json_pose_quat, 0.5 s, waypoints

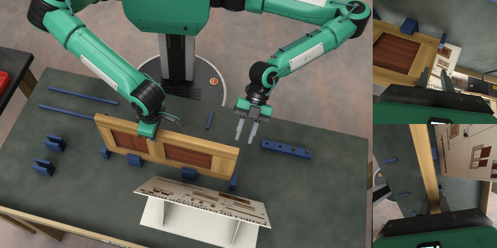R 635 29 253, 1 0 -100, 99 -17 1, 21. L 601 309 217, 71 -18 -68, 13 98 -13, 31. Base. Camera 1112 185 1244, -47 -5 -88, -10 99 -1
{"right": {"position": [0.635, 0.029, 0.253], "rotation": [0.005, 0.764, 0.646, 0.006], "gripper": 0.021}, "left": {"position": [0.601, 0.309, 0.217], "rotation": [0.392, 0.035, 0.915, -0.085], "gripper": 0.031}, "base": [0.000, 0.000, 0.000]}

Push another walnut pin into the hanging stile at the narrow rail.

{"right": {"position": [0.635, 0.029, 0.244], "rotation": [0.002, 0.763, 0.646, 0.002], "gripper": 0.000}, "left": {"position": [0.585, 0.366, 0.175], "rotation": [0.220, -0.021, 0.969, -0.108]}}
